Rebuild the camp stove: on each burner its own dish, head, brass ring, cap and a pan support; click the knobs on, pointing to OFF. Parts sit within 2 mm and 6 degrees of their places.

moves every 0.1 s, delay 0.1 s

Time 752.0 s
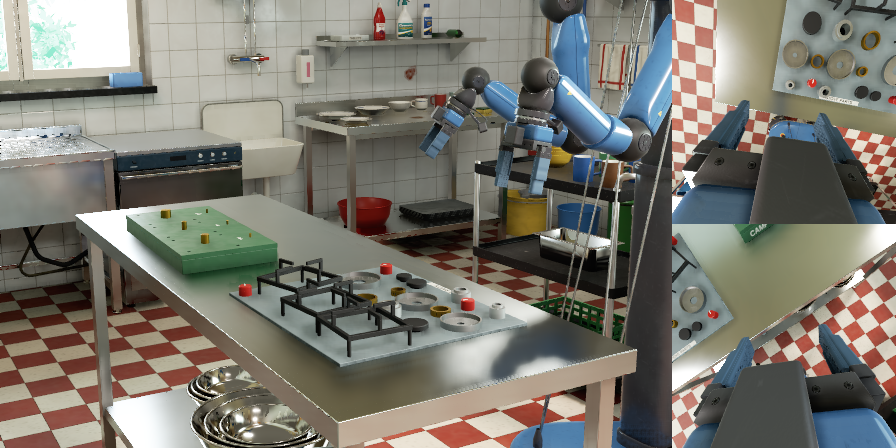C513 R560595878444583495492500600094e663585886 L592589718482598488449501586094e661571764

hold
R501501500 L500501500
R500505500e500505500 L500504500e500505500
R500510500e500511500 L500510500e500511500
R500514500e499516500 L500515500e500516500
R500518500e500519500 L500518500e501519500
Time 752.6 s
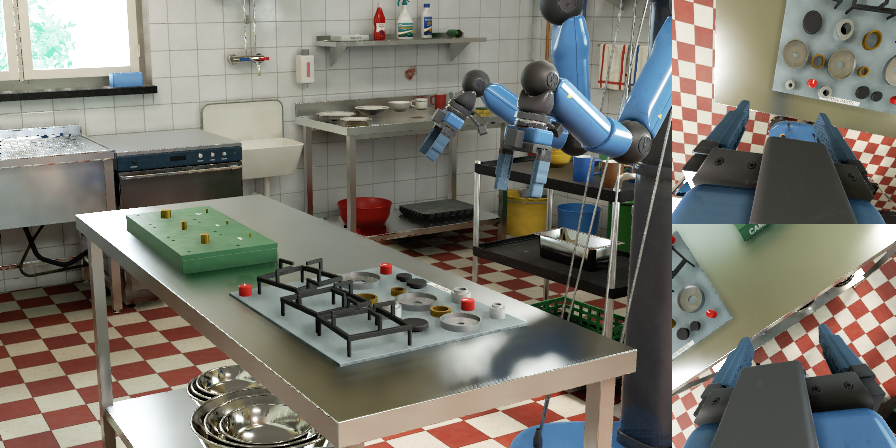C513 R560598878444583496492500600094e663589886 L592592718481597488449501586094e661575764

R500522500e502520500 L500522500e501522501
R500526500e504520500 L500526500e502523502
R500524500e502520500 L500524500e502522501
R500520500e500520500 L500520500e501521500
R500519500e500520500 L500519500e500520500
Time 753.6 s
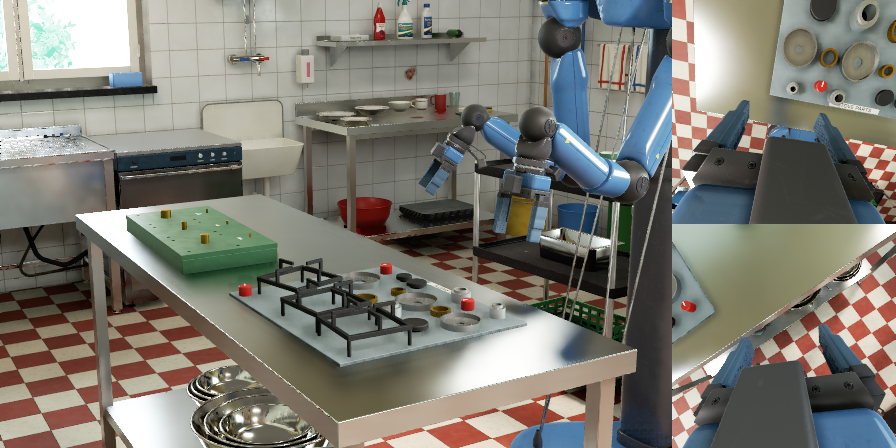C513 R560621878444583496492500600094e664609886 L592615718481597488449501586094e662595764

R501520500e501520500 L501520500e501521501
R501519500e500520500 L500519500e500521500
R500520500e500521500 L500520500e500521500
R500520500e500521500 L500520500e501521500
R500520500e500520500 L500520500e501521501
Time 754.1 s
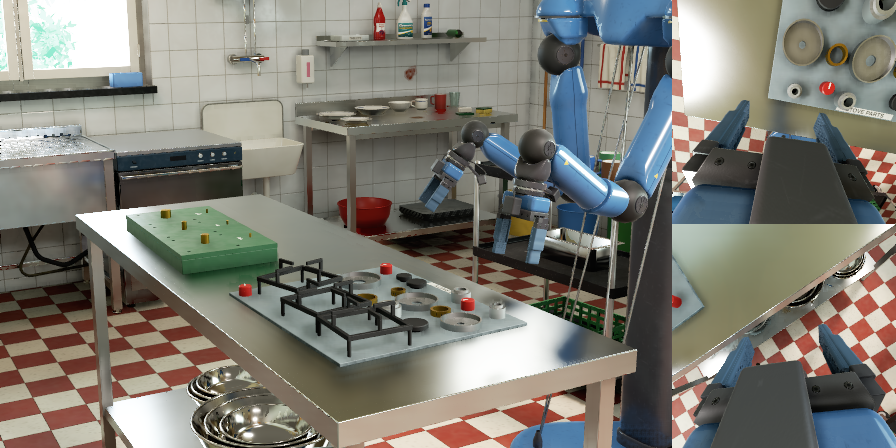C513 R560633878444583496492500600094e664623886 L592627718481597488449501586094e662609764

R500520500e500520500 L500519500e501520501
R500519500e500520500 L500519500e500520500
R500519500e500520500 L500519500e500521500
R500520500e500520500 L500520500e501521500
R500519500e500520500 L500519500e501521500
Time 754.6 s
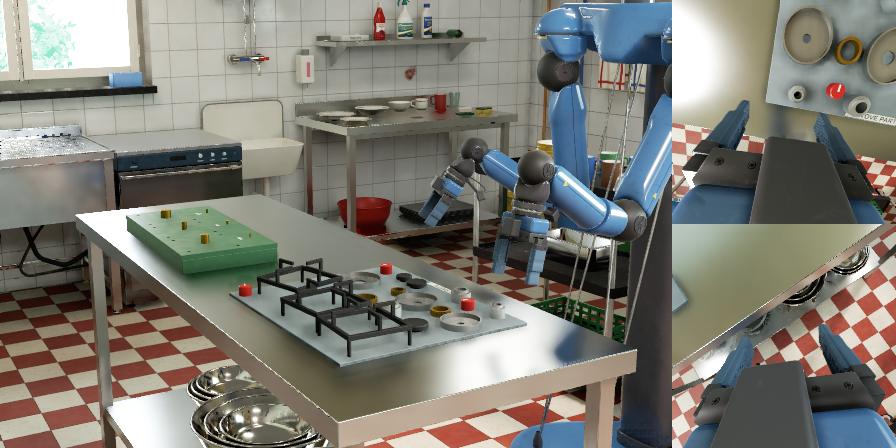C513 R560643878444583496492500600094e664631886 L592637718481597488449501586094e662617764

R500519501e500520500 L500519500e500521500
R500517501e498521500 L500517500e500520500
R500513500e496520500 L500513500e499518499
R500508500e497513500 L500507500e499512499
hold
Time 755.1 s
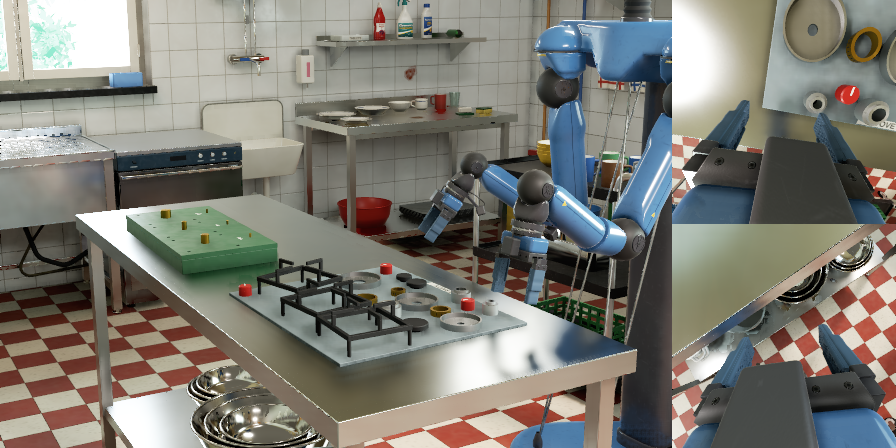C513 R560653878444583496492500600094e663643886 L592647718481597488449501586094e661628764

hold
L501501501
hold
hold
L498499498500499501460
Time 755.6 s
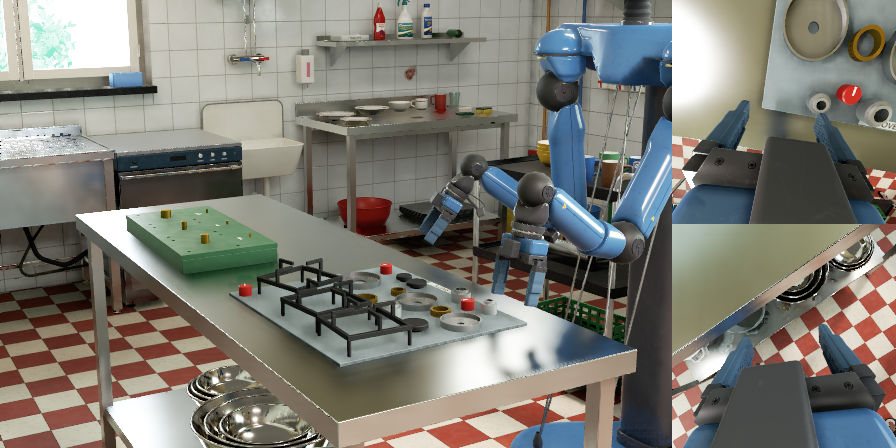C513 R560653878444583496492500600094e663644886 L592648718482598488449501586094e661629764

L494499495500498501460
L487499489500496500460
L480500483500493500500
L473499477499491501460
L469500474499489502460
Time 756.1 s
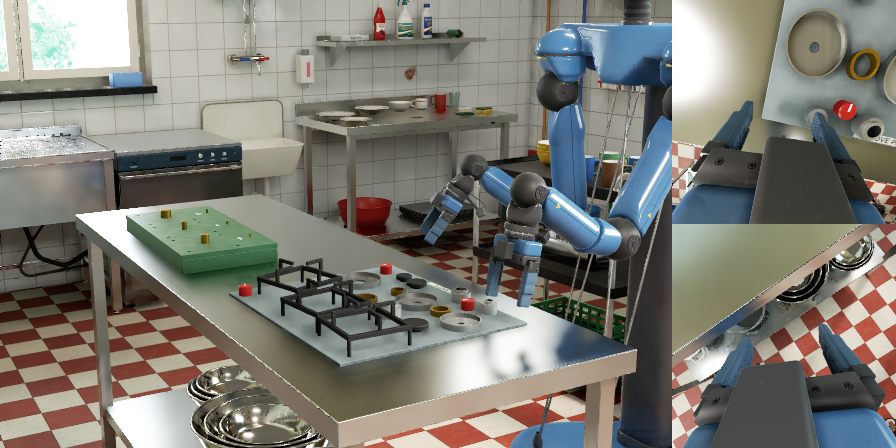C513 R560653878444583496492500600094e663644886 L587647713482597487444501583077e657625761

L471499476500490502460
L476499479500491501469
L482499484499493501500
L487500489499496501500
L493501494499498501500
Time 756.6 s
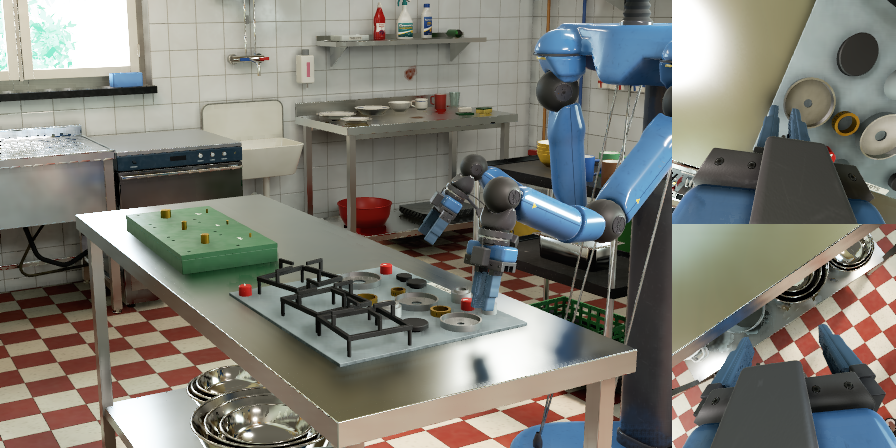C513 R560653878444583496492500600094e663644886 L572647701483597483430500571017e646612753

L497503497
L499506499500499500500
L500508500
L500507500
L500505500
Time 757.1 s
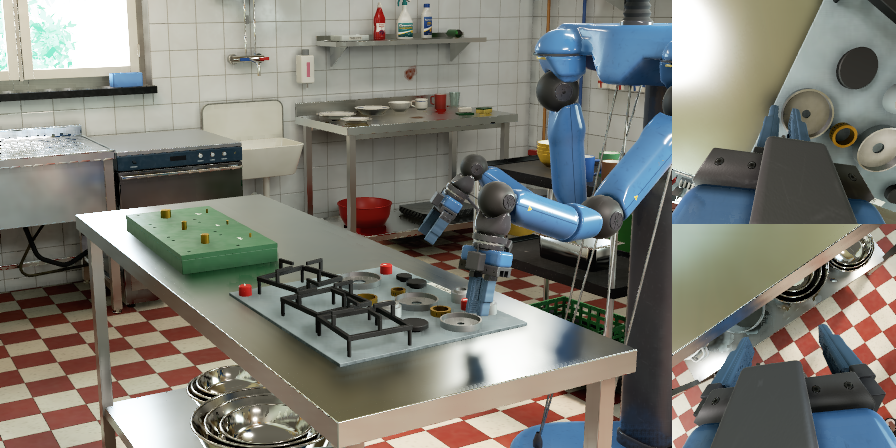C513 R560653878444583496492500600094e663644886 L570650700483597482429500570017e645612753

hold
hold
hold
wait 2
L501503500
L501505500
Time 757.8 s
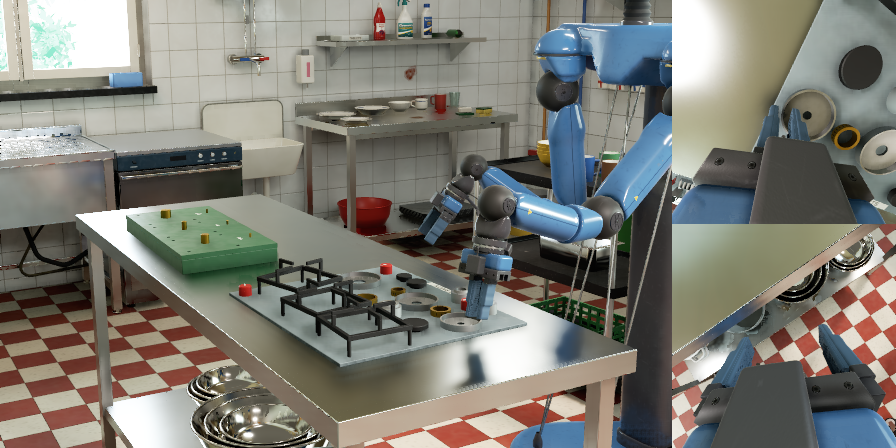C513 R560653878444583496492500600094e663644886 L570651700483597482429500570017e645612753

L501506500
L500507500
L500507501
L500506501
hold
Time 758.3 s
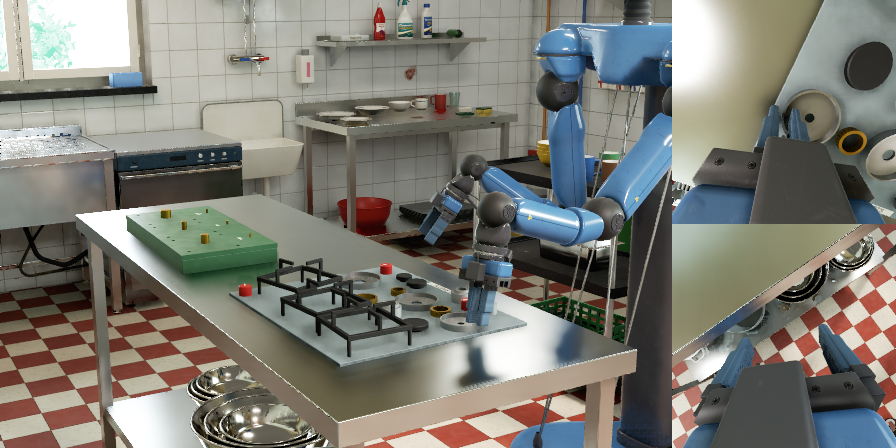C513 R560654878444583496492500600094e663644886 L570655700483597482429500570017e646613754

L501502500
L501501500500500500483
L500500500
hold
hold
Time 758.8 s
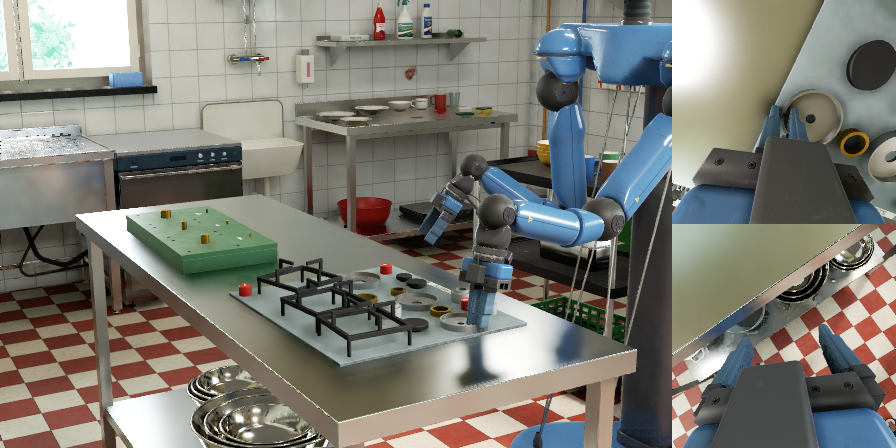C513 R560653878444583496492500600094e663644886 L571656700483597482429500570007e646613754

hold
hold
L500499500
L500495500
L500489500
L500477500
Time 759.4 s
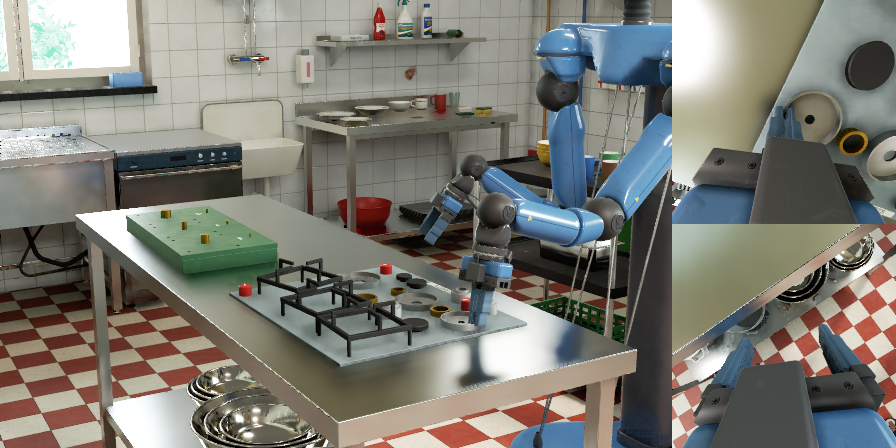C513 R560654878444583496492500600094e663644886 L571654700483597482429500570005e646613754

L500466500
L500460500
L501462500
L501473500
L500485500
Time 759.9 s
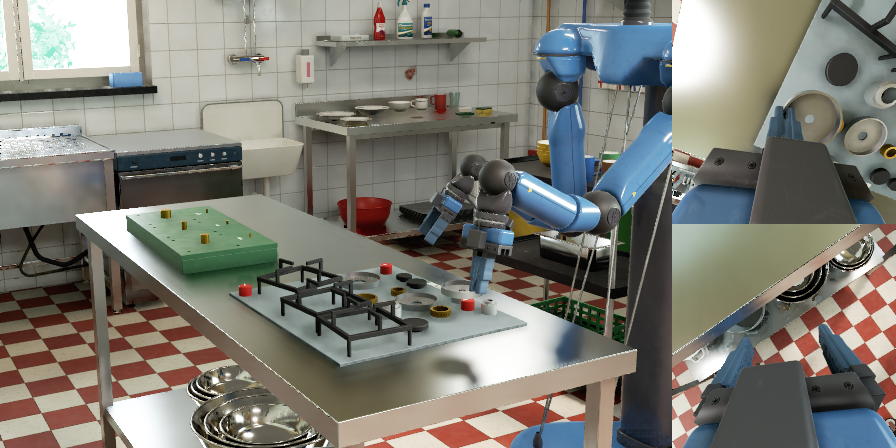C513 R560654878444583496492500600094e663644886 L571636700482597482429500570005e643609752

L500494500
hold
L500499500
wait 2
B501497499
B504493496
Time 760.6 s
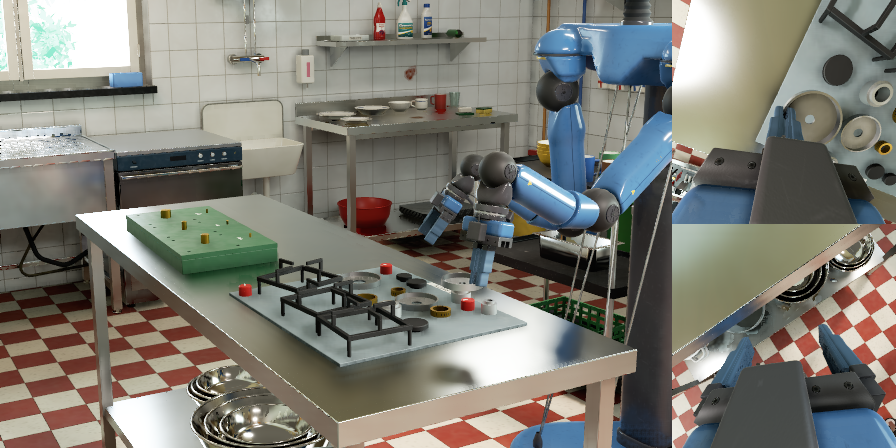C513 R560653878444583496492500600094e663644886 L570634700483597482429500570005e642607751

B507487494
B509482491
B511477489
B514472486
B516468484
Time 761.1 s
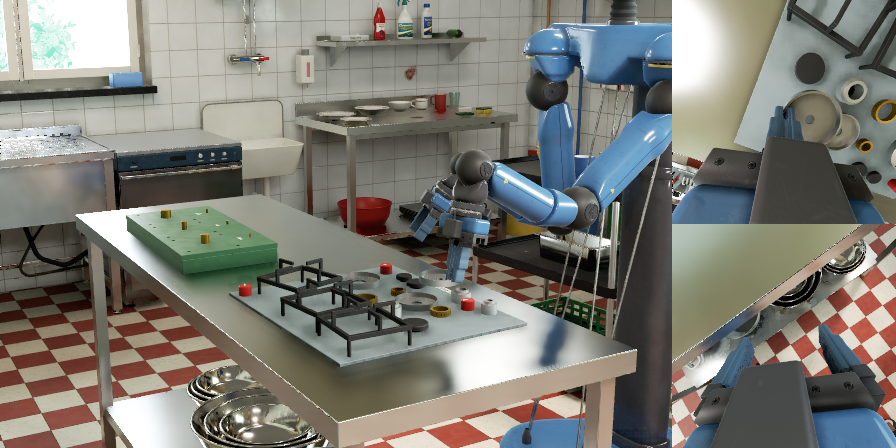C513 R553653888444583497495500600094e657644892 L557634709482597483431500572005e633607757

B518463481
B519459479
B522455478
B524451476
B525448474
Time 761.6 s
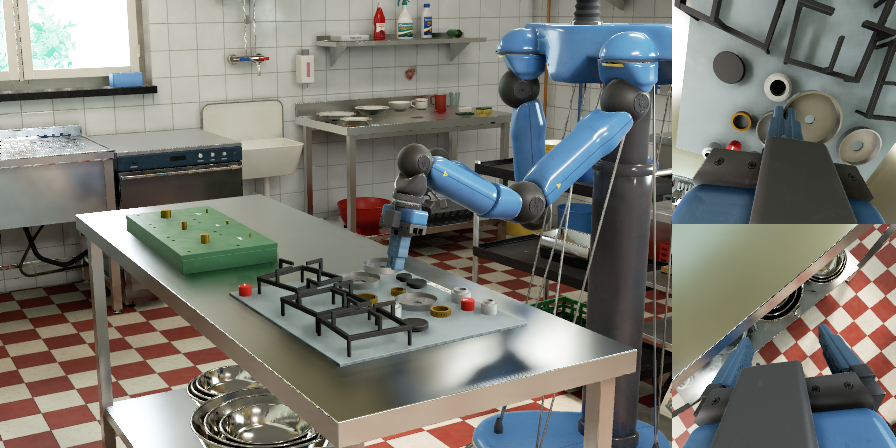C513 R536653913444583502503500600094e641644908 L527634734481597484437500577005e607607775

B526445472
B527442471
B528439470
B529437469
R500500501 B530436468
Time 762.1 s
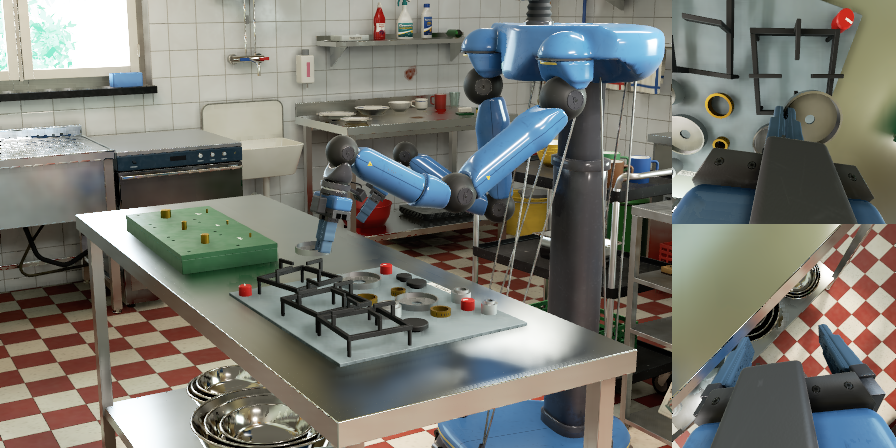C513 R516653950444583508514500599094e620644933 L487634774479597486446500584005e572607805

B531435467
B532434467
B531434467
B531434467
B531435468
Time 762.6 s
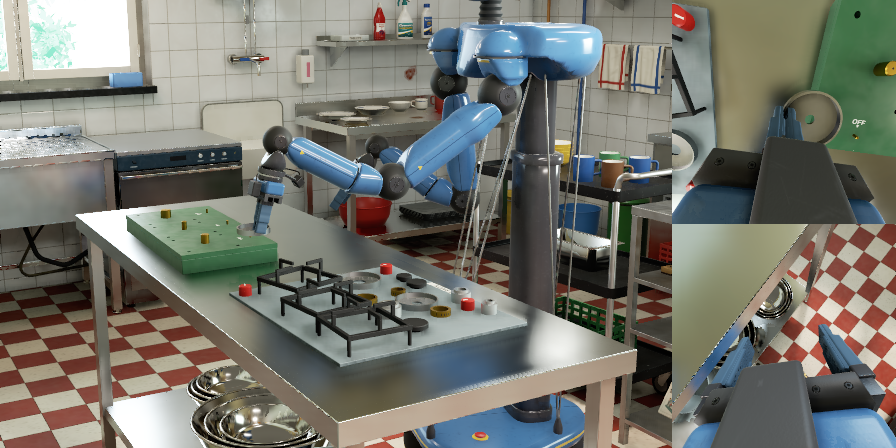C513 R497654995446583515526500596094e599644965 L447634824478597489457500590005e535607844

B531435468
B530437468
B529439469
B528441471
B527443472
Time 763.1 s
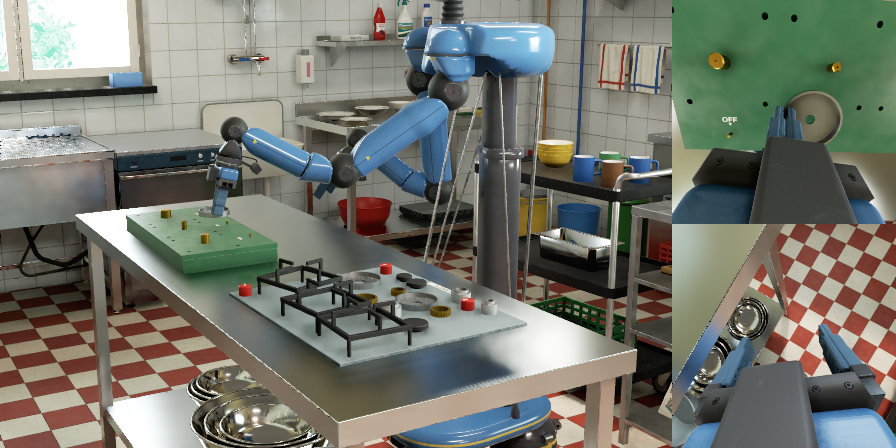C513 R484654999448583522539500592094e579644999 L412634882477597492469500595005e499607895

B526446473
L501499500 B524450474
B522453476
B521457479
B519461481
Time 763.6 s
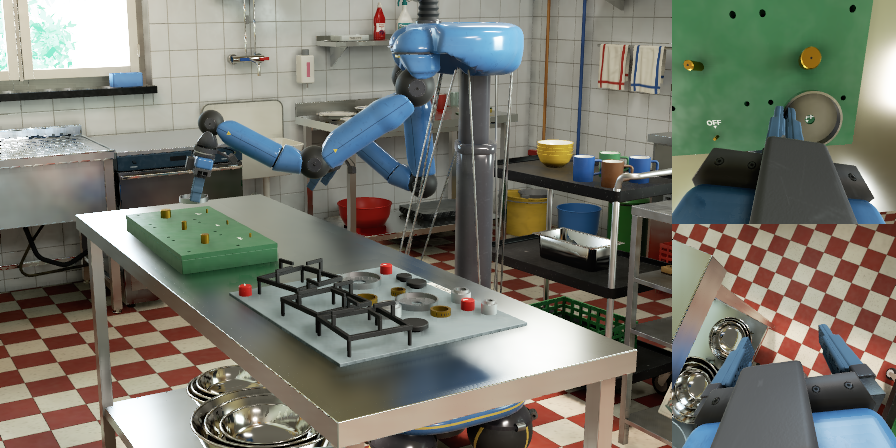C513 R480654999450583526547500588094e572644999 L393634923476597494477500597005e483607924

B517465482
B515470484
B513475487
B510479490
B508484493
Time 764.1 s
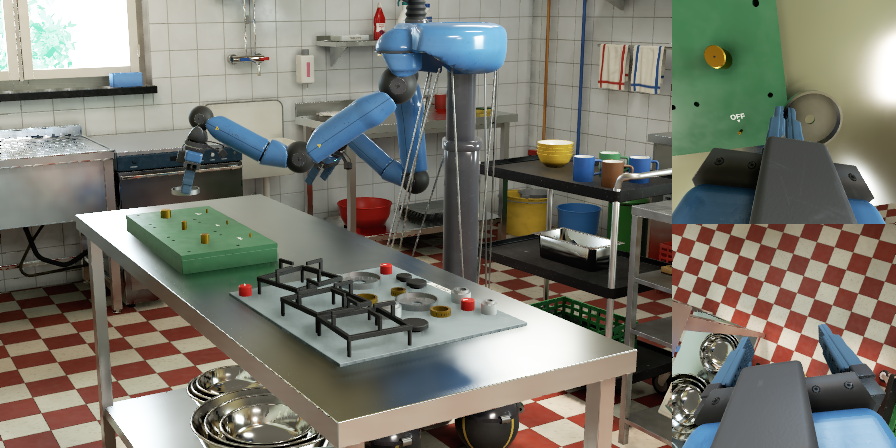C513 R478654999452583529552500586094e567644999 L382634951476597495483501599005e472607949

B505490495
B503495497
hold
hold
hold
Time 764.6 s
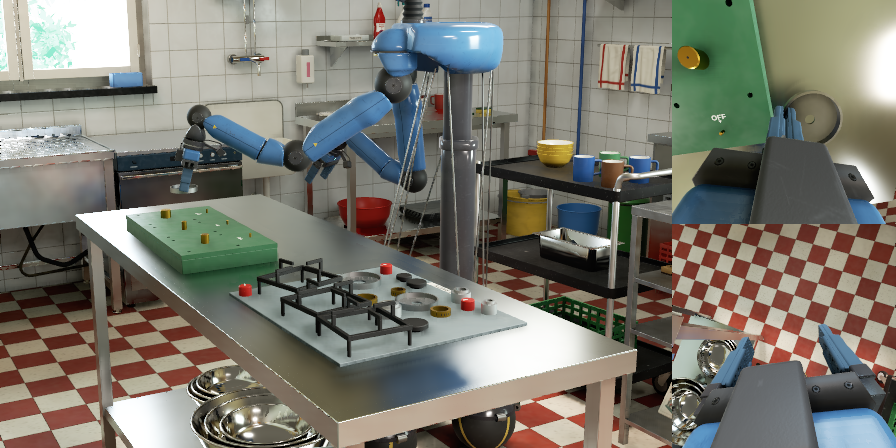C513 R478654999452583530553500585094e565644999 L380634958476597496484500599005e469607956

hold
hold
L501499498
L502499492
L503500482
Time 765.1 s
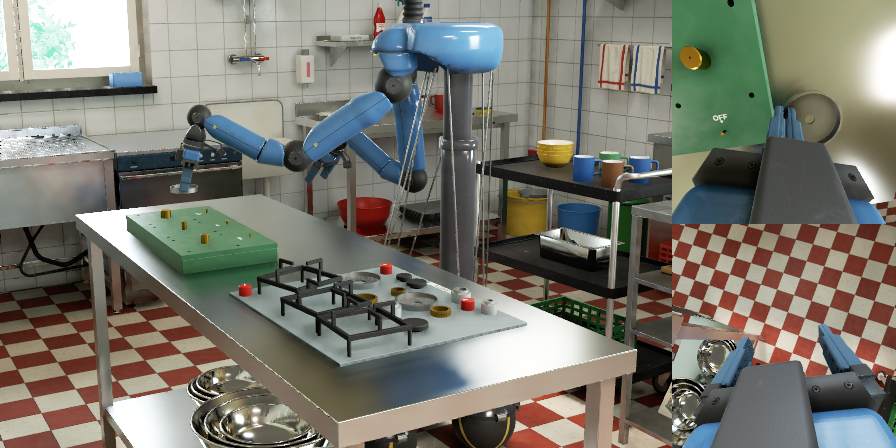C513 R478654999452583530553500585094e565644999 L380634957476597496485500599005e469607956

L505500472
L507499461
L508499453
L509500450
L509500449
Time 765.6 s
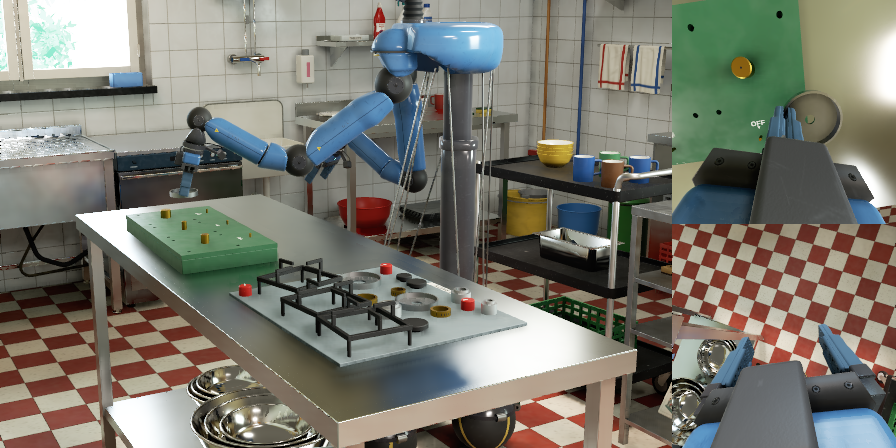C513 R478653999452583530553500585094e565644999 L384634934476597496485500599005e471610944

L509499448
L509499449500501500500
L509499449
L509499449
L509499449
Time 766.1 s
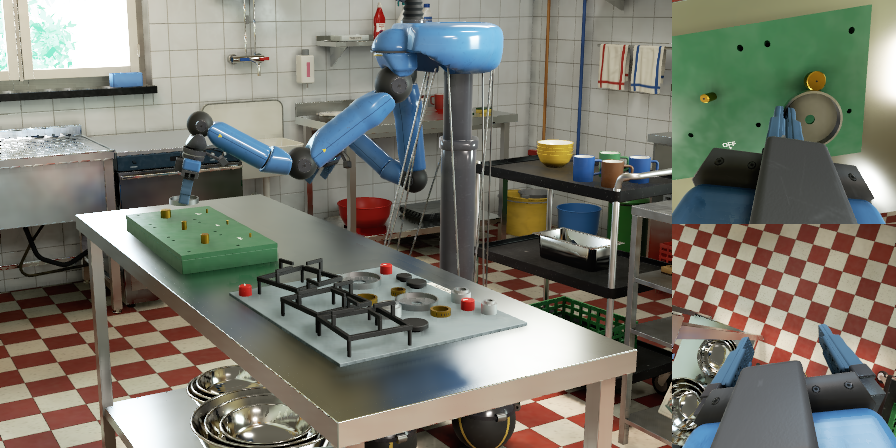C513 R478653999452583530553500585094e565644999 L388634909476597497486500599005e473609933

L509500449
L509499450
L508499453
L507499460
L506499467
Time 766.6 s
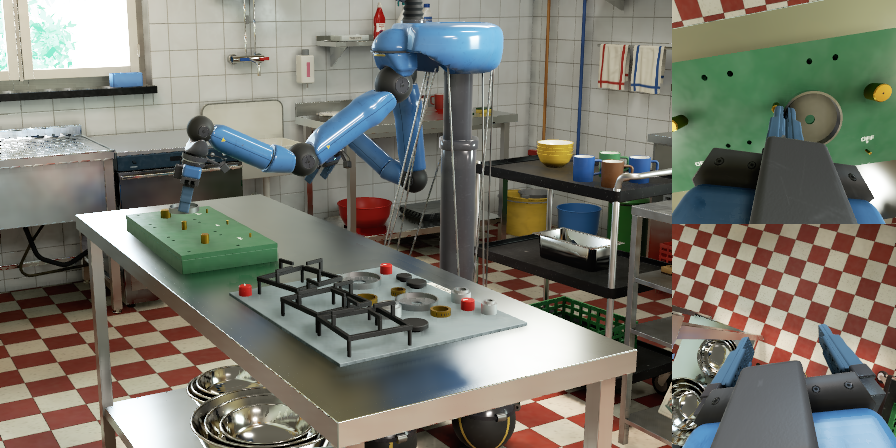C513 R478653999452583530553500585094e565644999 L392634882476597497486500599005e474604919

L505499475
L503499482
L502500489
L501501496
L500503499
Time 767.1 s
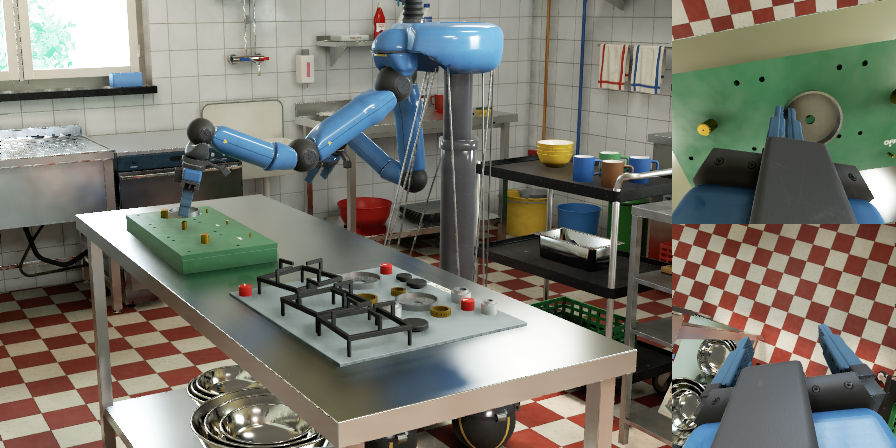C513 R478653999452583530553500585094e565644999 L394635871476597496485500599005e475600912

L500505500500501500500
L501504500
hold
L500500500
hold
hold
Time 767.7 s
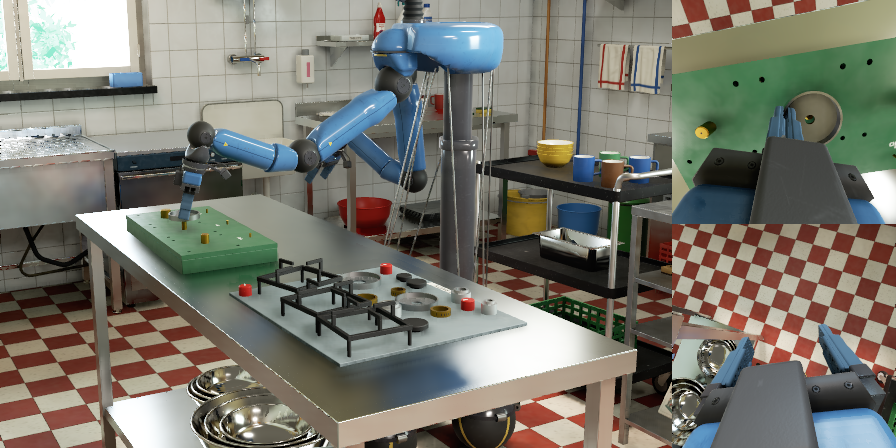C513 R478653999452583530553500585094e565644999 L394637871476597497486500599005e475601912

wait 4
L501499500
hold
hold
hold
L500502501499500500500
L499504502498500500500
L499505502
L500505501
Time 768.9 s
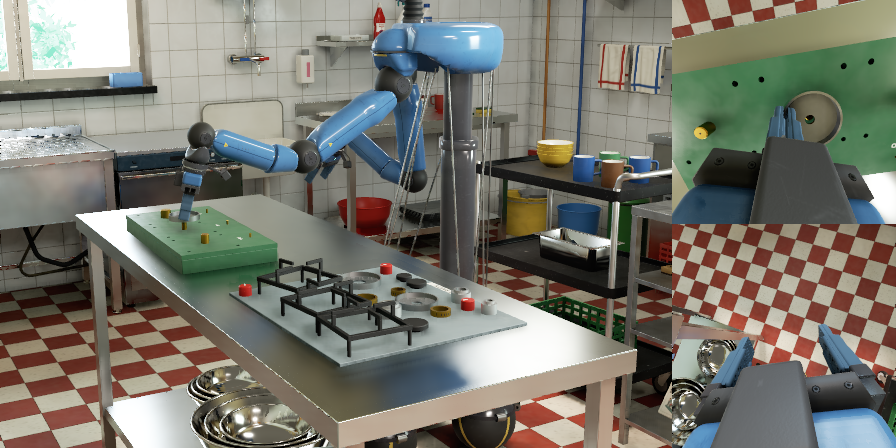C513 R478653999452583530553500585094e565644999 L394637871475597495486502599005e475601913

L501507500
L501509500
L501510500
L500510500
L500508500
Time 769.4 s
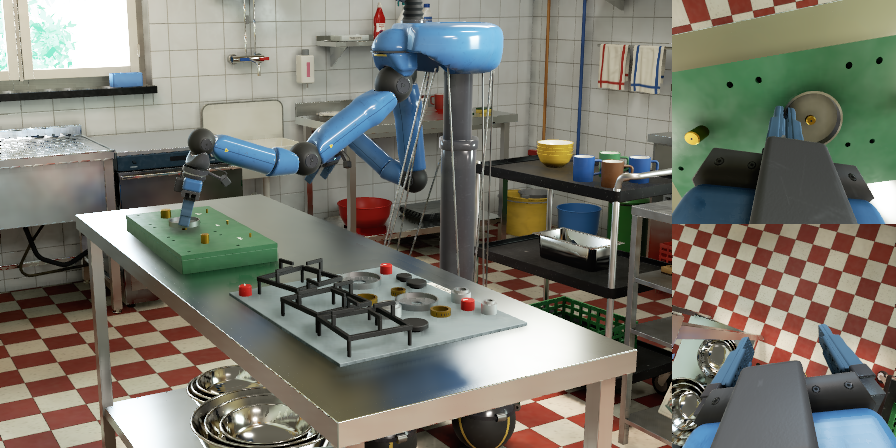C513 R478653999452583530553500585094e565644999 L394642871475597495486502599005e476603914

L500505500
hold
hold
hold
L501499500500500500513
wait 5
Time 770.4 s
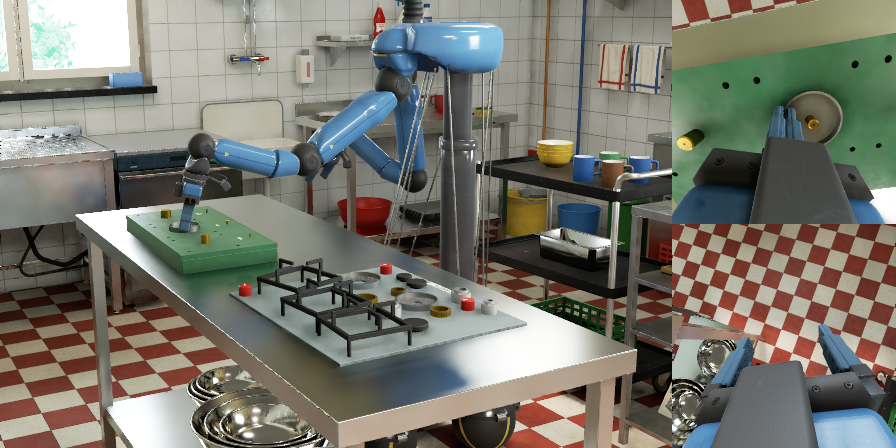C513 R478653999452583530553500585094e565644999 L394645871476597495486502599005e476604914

hold
hold
L500497501
L500493501
L501488499
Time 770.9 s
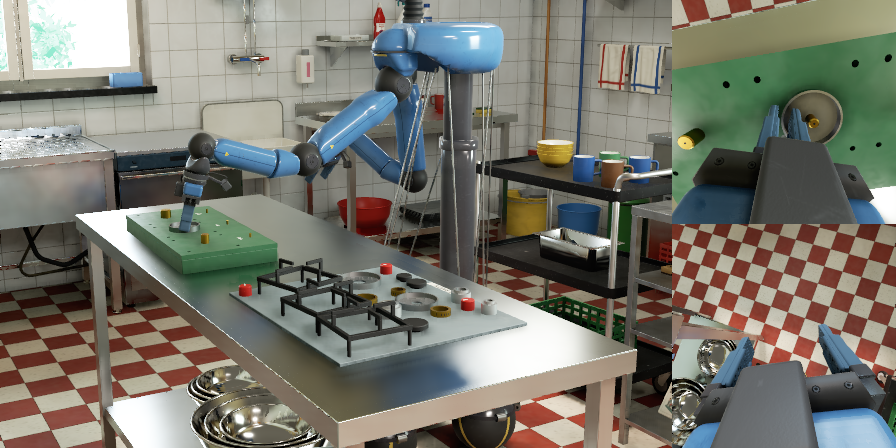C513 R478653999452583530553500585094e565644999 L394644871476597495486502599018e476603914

L504485497
L511488493
L521494487500499500500
L531499480
L540501475501499500500
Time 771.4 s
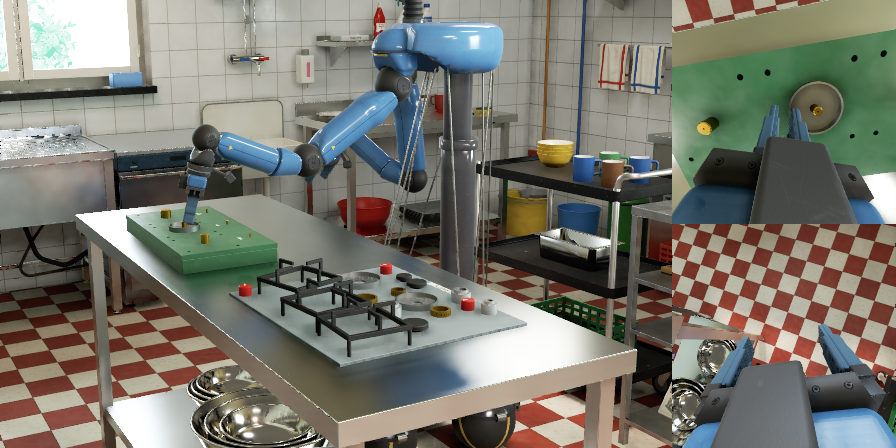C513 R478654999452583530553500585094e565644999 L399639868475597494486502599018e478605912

L544500471501498500500
L546500470500498500500
L546500471
L546500472500499500500
L546499471500498500500
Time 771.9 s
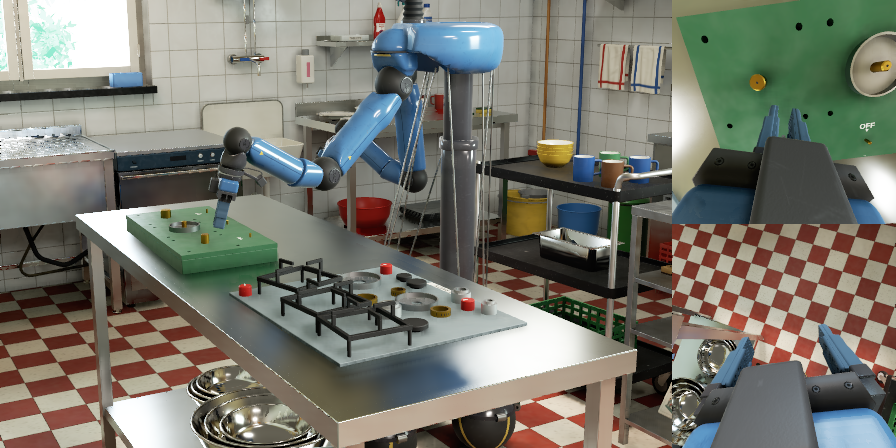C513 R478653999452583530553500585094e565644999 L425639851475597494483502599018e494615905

L546500470500498499500
L546500470501498499500
L546500471
L546500471500499500500
L546500471500498500500
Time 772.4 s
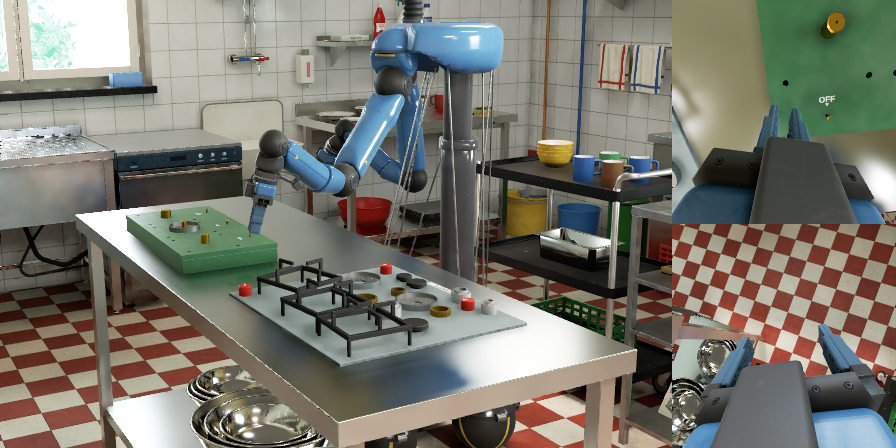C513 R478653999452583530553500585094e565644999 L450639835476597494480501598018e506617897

L545499471
L545499471500498500500
L546500470
L546500470500499499500
L546500471500498499500
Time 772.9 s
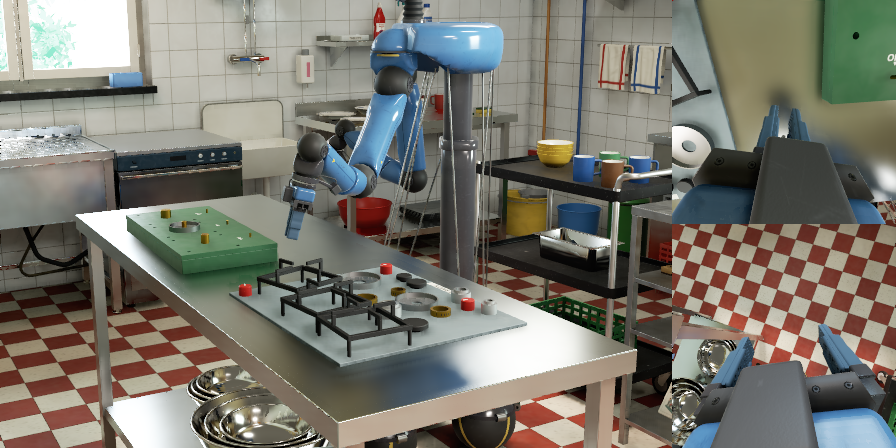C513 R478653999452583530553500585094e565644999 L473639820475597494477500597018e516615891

L546499471
L546500471500499500500
L545500471500498500500
L541504474
L535511478
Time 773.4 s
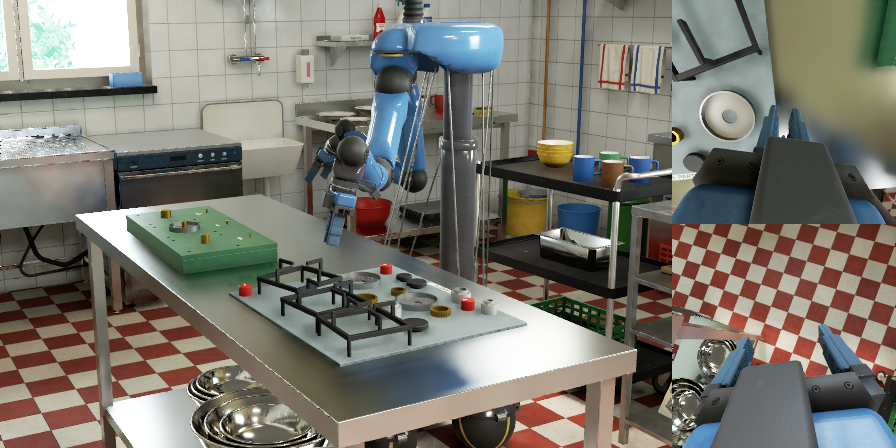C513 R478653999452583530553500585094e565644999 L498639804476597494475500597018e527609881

L525518484500499500500
L514523491
L506521496
L502514499
L500506500
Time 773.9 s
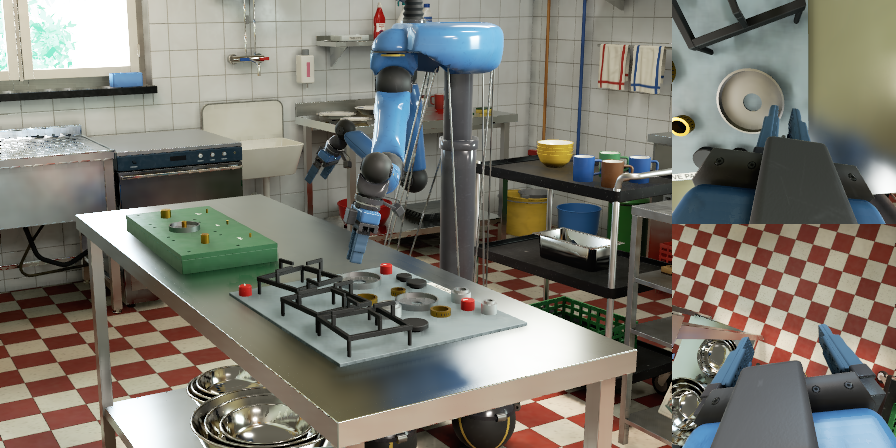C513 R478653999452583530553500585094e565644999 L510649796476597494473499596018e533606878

hold
hold
hold
L499503500
L498506500
L498508500
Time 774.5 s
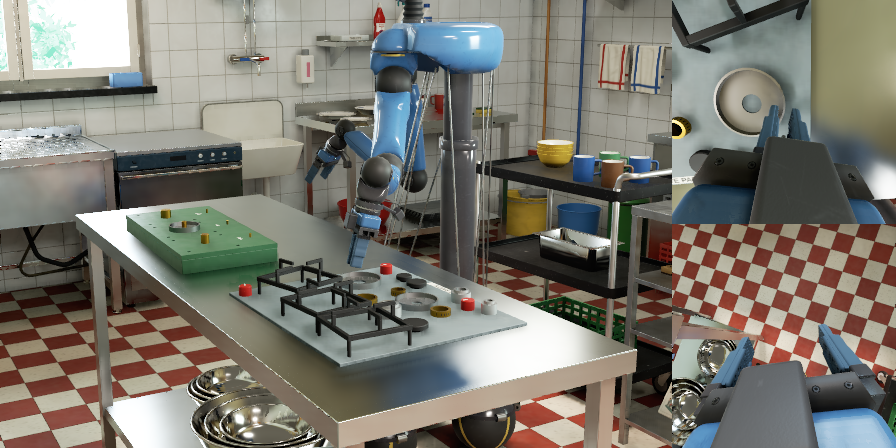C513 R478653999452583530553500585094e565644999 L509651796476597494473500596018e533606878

L499508499
L500508500
L500506500
L500504500
hold
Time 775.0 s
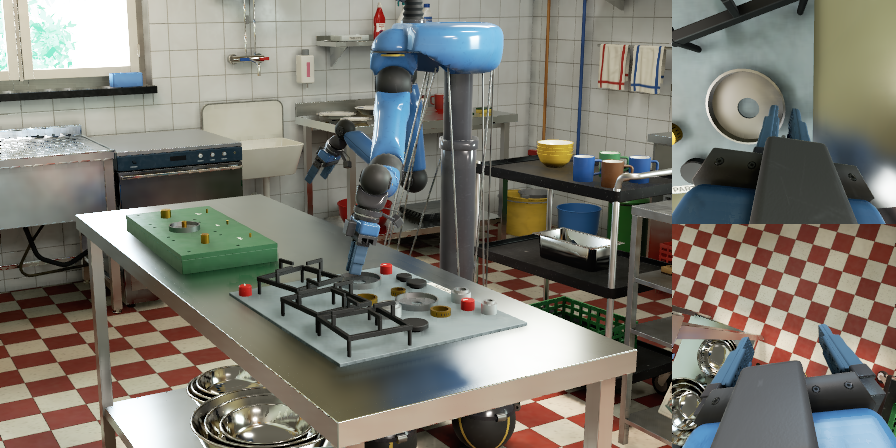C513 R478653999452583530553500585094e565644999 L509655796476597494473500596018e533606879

hold
L500500500500500500482
hold
hold
hold
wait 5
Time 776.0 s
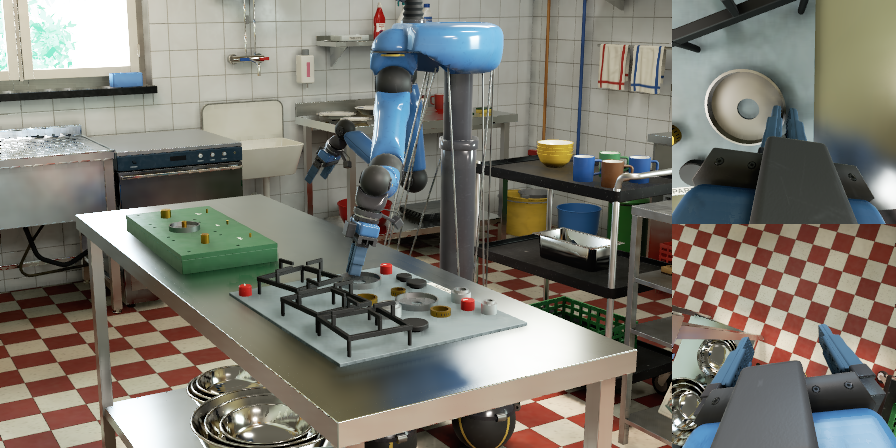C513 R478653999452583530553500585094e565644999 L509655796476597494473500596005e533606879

hold
L500499501
L500495501
L498487502499500500500
L493473506498500500500
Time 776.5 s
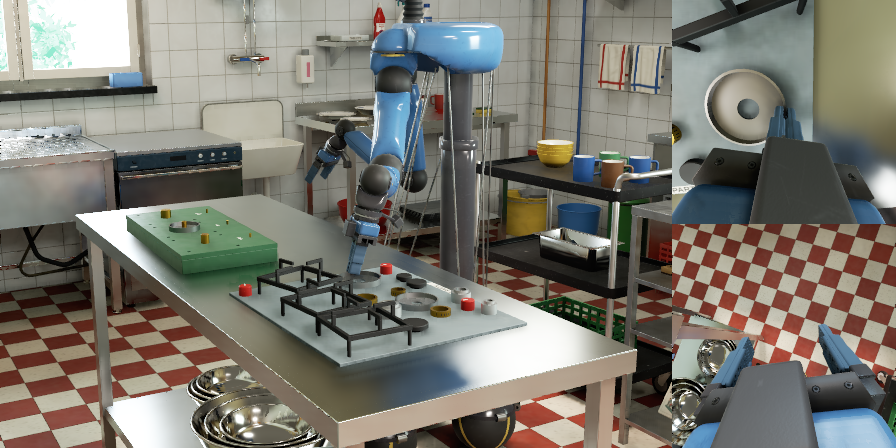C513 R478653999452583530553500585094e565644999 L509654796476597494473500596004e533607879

L486463513496501500500
L478461520494502501500
L471466527493502502500
L465477532493502502500
L462489535494502502500
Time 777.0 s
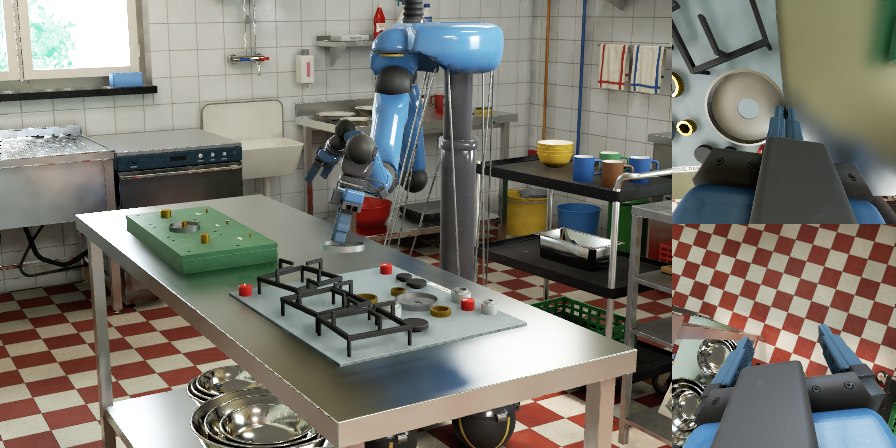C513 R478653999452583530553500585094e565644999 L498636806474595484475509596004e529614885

L461496537496502503500
L461499537497502503500
L461499538498503502500
L461499538499503502500
L461500538500502502500
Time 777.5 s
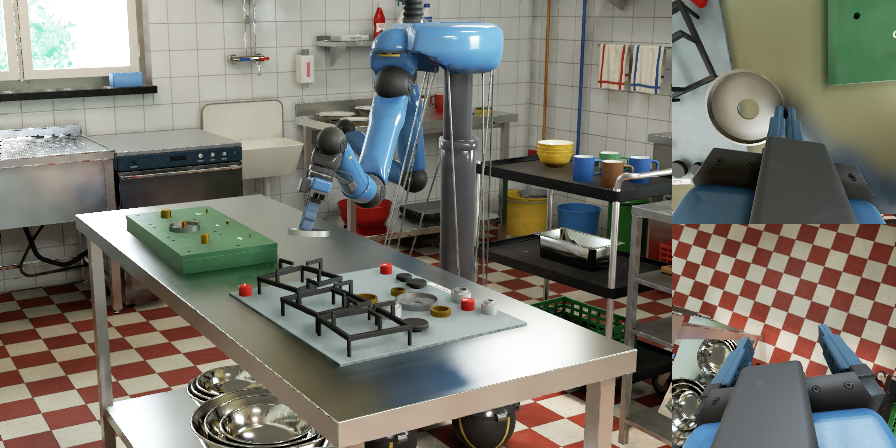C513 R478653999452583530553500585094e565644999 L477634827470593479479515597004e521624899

L461500538501502502500
L461499538501503502500
L461499538501503502500
L461499538501502502500
L461500538501502502500
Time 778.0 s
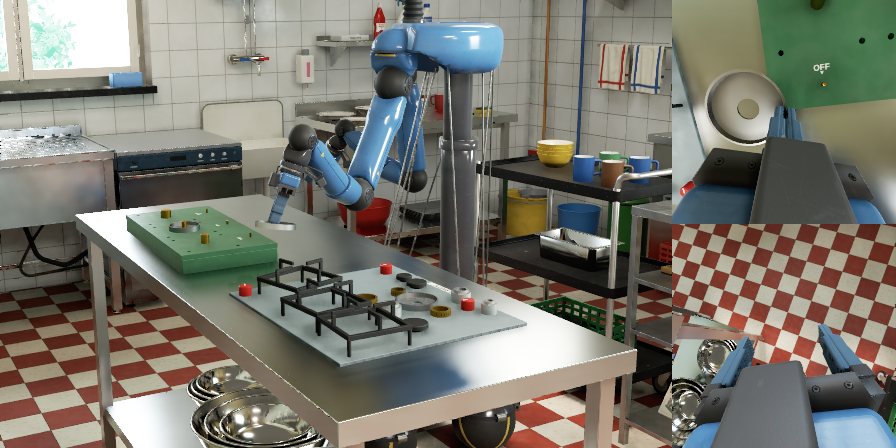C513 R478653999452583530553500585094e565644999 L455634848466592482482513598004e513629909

L462500538501503501500
L462499538502503501500
L462499539502502501500
L462499538502502501500
L462499538502502501500
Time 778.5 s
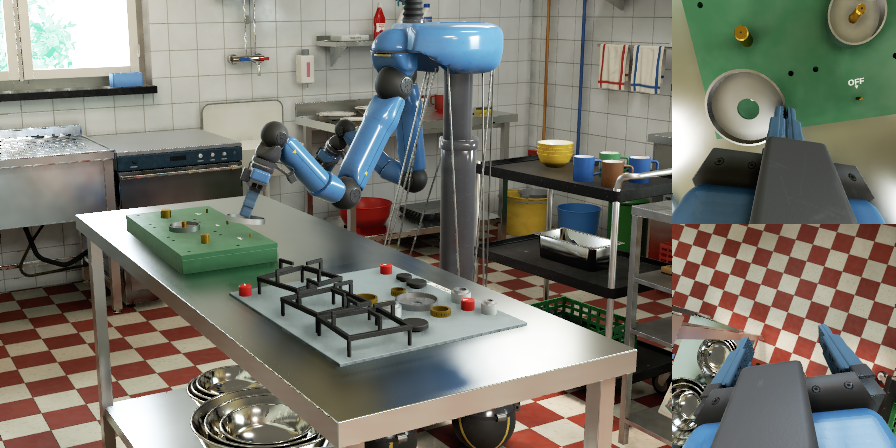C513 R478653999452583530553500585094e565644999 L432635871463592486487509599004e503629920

L462499538502503500500
L462499539503503499500
L462499539503502498500
L462500539503502498500
L463500538503502497500
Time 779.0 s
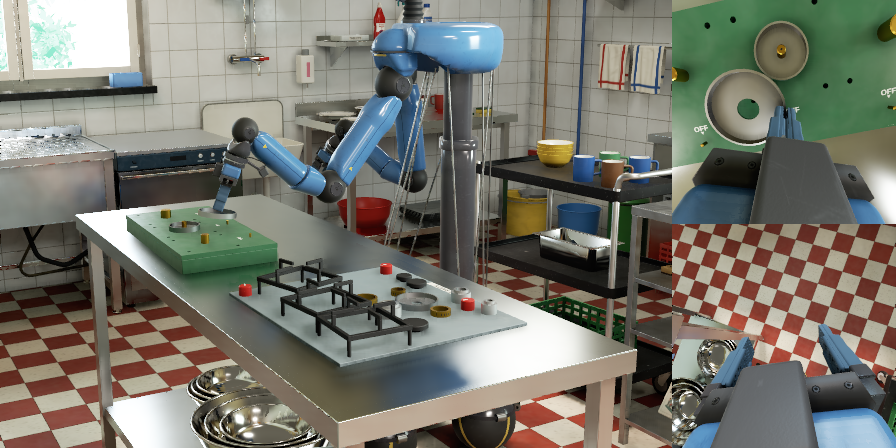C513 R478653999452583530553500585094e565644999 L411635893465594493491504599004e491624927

L464499538503502496500
L463499538502503496500
L463499539502503496500
L464499539502502496500
L464499537501502497500
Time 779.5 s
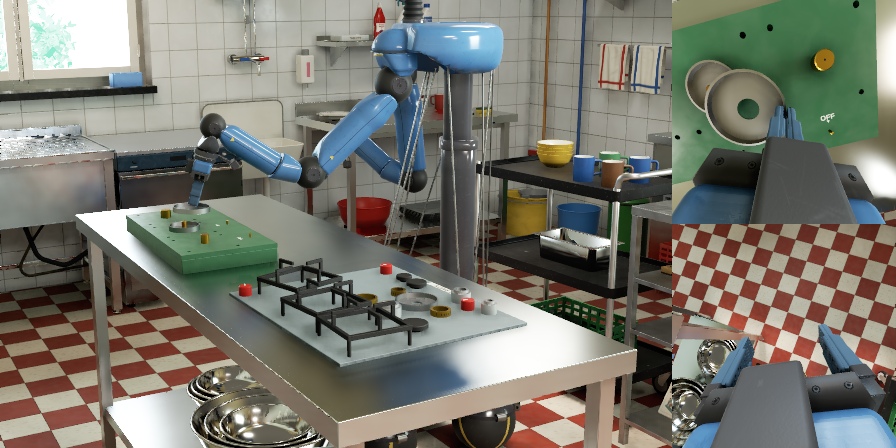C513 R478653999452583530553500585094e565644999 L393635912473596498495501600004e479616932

L465499535500502498500
L469499532
L473499527500501500500
L479499520500502501500
L486498514
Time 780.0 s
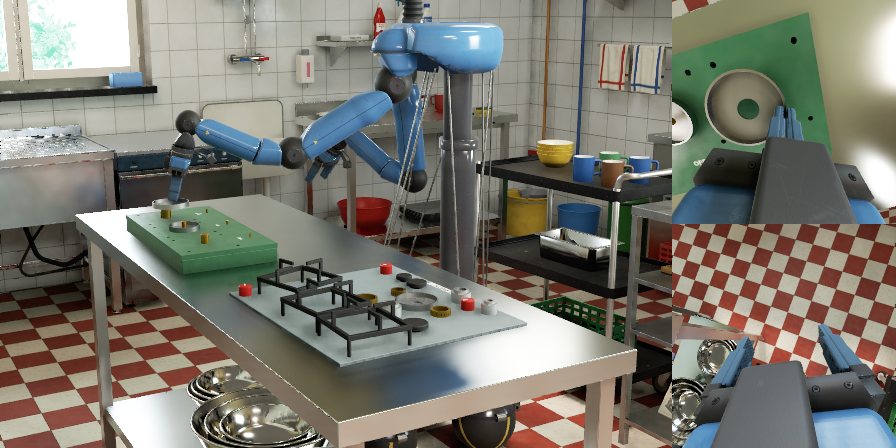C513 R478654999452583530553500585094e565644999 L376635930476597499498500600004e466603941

L492499508
L496499503
L499502501
L500503500
L500503500
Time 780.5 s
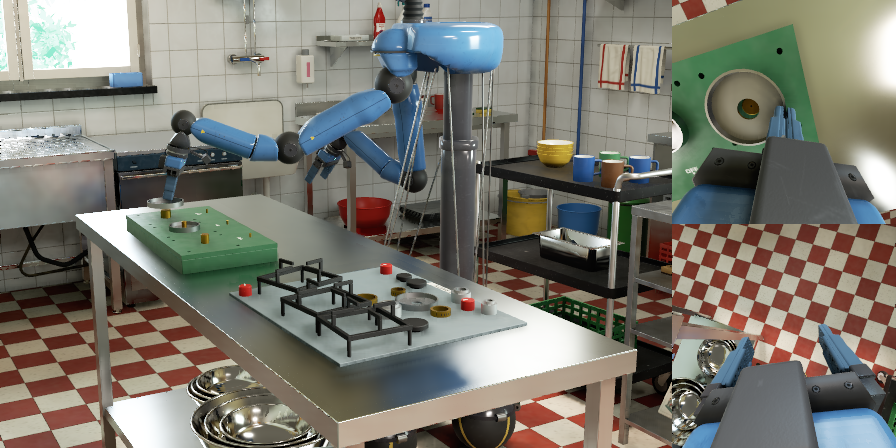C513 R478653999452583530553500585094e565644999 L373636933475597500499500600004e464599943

hold
hold
hold
L501500500
hold
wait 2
